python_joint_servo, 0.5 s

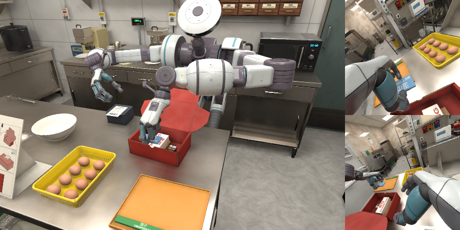R joints 47 82 -3 122 109 -44 45, 634 -287 1025, -4 81 -59, 100 2 -3, 72, tips 22 12 153, 30 105 154, 5 104 155. L joints 134 33 -94 102 61 -77 76, 820 27 948, 1 -1 -100, -100 -4 -1, 23, tips 24 -28 134, 25 -87 136, 8 -56 78. Torso joints 305. Base. Camera 1443 409 1464, -79 -37 -49, -41 91 -2
right.servo_j([0.817, 1.435, -0.049, 2.130, 1.902, -0.765, 0.780])
right.gripper.move(0.072)
right.move_thumb(0.022, 0.012, 0.153)
right.move_index(0.030, 0.105, 0.154)
right.move_middle(0.005, 0.104, 0.155)
left.servo_j([2.336, 0.580, -1.646, 1.788, 1.070, -1.352, 1.321])
left.gripper.move(0.023)
left.move_thumb(0.024, -0.028, 0.134)
left.move_index(0.025, -0.087, 0.136)
left.move_middle(0.008, -0.056, 0.078)
torso.move(0.305)
base.move(0.000, 0.000, 0.000)

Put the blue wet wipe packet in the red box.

right.servo_j([0.834, 1.436, -0.053, 2.130, 1.902, -0.773, 0.786])
right.move_middle(0.006, 0.105, 0.155)
left.servo_j([2.350, 0.602, -1.645, 2.054, 1.055, -1.457, 1.511])
left.gripper.move(0.008)
left.move_thumb(0.024, -0.033, 0.132)
left.move_index(0.026, -0.080, 0.133)
torso.move(0.300)
